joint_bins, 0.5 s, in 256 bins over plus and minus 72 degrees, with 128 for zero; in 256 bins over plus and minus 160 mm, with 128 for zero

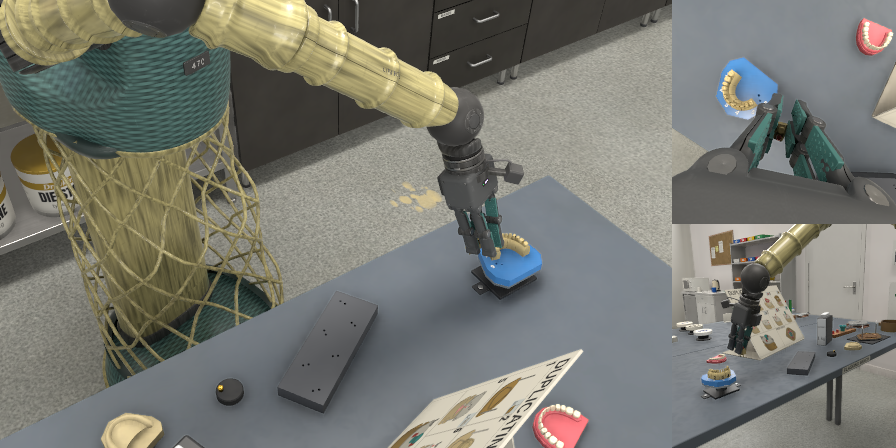R joints 121 9 46 98 -82 -44 75, 801 81 1082, 35 5 -94, 12 -99 0, 15. Torso joints 778. Base. Camera 1196 -724 1951, -48 54 -69, 75 67 0

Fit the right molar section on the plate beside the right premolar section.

125 116 127 114 136 117 156 22 129 128 128 128
